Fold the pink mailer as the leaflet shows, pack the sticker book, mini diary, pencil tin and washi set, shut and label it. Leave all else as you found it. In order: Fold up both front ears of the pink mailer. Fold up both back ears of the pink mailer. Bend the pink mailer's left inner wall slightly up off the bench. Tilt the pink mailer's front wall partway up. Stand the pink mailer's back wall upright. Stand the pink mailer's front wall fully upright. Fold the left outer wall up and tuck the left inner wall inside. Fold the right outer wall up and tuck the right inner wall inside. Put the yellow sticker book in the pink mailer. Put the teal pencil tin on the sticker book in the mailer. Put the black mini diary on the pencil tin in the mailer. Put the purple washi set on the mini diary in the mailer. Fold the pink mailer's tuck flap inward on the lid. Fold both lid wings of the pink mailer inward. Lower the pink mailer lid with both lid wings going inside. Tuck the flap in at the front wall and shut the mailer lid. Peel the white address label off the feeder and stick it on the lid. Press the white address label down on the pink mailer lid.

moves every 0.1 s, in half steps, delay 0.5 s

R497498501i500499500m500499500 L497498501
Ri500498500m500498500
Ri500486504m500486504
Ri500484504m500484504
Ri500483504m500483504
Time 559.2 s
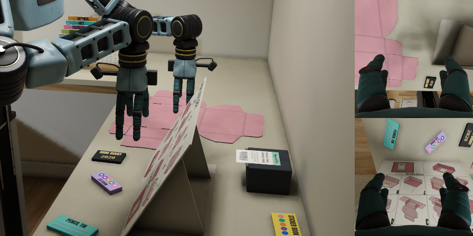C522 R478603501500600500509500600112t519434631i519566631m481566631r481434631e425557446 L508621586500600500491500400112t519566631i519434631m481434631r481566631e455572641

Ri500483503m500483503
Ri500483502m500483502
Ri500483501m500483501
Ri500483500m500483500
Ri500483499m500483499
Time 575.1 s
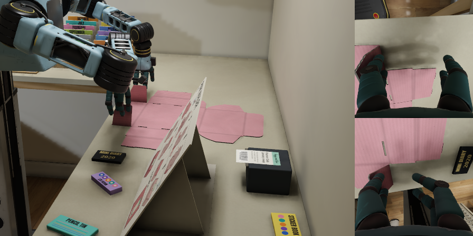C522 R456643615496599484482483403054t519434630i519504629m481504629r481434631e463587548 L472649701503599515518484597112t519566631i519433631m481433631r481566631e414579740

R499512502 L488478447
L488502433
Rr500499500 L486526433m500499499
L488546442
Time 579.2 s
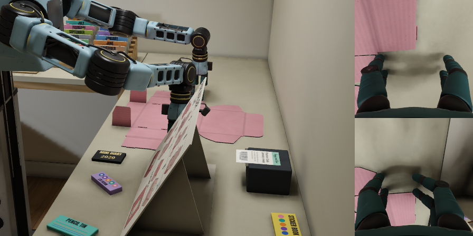C522 R505655581497599485483484403052t519436631i519504629m481504629r481436632e460583532 L527654707503599515517484597112t519566631i519437633m481436632r481566631e450590711

R501436533 L489436465i500490497m500490496e505480509
R502440540 L491438457i500489497m500489496
R501460518 L495460481i500488496m500488495
R494486484 L501488513i500487495m500486494
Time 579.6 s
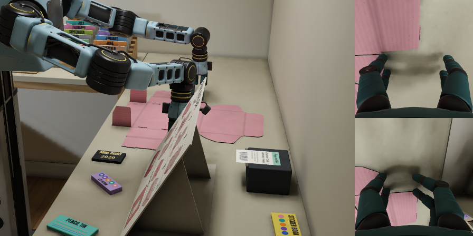C522 R505654582497599485483484403051t519437632i519504629m481504629r481437632e460583532 L527653707502599516517484597110t519566631i519439632m481439633r481566631e450590711

R491514457 L506518540i500488495
R488534447 L507536549i500493497
R491552461 L504550537i500503501m500503501
R494562480 L501558518i500506503m500506503
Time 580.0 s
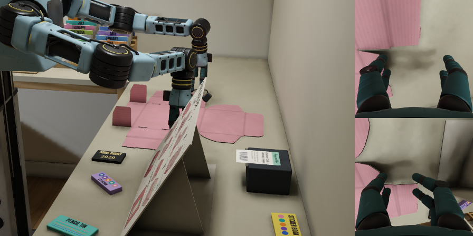C522 R505644585498599484483484403049t519439633i519504629m481504629r481440633e461579533 L526644703503599516517484597110t519566631i519439633m481440633r481566631e450587713

R497550492 L498546504i500507503m500507503
L498528499
R498510499
hold
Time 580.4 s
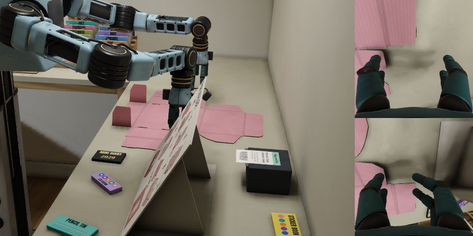C522 R505645581497599485483484403054t519434631i519504629m481504629r481432630e459580528 L527646708502599515517485597112t519566631i519427628m481427628r481566631e450587713

hold
R499504506t500509501i500520504m500520504r500513501 L493502490
R503508512t500502500i500560502m500560502r500504501 L492506483500498500500
R504508517t500499500i500556502m500556502r500501500 L490508478
